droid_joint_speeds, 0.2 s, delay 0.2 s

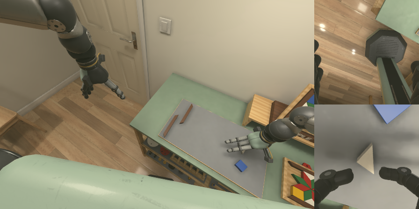R joints 76 74 -105 109 -64 -12 24, 404 -413 57, 1 0 -100, -14 99 0, 33, tips 0 -26 129, 23 102 129, 0 24 131, -23 100 132. L joints -31 134 33 128 -61 25 -112, 427 287 321, 0 0 -100, 0 -100 0, 126, tips 0 76 145, 23 -74 147, 0 -74 147, -23 -74 147. Torso joints 865. Base. Camera 126 12 731, 57 10 -82, 17 -99 0

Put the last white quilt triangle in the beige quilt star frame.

[-0.11, -0.08, -0.03, -0.13, 0.13, -0.02, -0.07, 0.74, 0.000, 0.000, 0.000, 0.000, 0.000, 0.000, 0.000, 0.000, 0.000, 0.000, 0.000, 0.000, 0.00, 0.00, 0.00, -0.01, 0.00, 0.00, 0.00, 0.00, 0.000, 0.000, 0.000, 0.000, 0.000, 0.000, 0.000, 0.000, 0.000, 0.000, 0.000, 0.000, 0.000, 0.000, 0.000, 0.00]
